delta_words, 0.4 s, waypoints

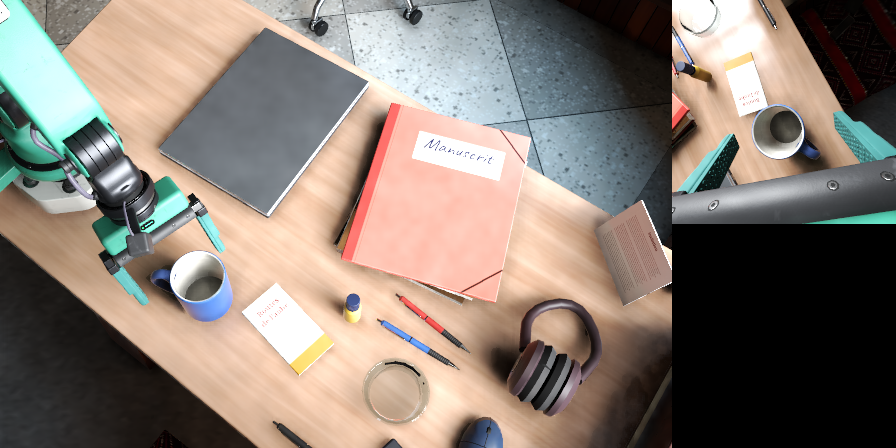R -203 866 344, 29 91 -30, -80 6 -60, 110. Camera 1724, 1 90 43, 100 -1 0

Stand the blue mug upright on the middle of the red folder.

R right 1 down 24 away 20 tipaway 1 ccw 2 tipleft 1
